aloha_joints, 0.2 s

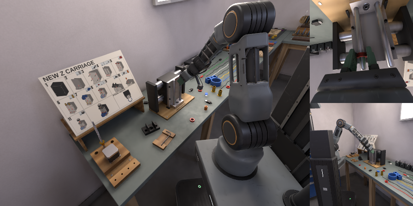R joints 87 20 116 62 26 -91, 161 -488 186, 41 -46 -78, 75 66 0, 28. Torso joints 480. Base. Camera 337 301 637, 0 -80 -61, -100 6 -8
[1.513, 0.340, 2.019, 1.081, 0.453, -1.587, 0.30, 0.480, 0.000, 0.000, 0.000]

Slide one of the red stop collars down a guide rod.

[1.525, 0.387, 2.062, 1.401, 0.441, -1.923, 0.26, 0.479, 0.000, 0.000, 0.000]
